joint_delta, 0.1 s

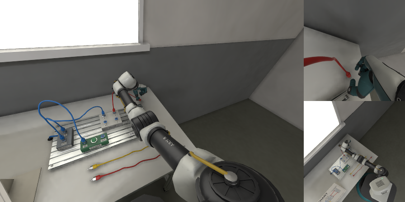R joints 63 11 38 -31 -83 45, 634 -454 34, -26 -12 -96, 51 -86 -3, 17, tips 17 24 106, 17 70 108, 7 44 74, -10 40 66, -22 39 59. Torso joints 259. Base. Head -41 36. Camera 113 -61 565, 55 -53 -65, -65 -76 7

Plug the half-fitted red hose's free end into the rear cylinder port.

R500500495500504502499t500502500i500498500m500500500r500500500l500500500 B500500500
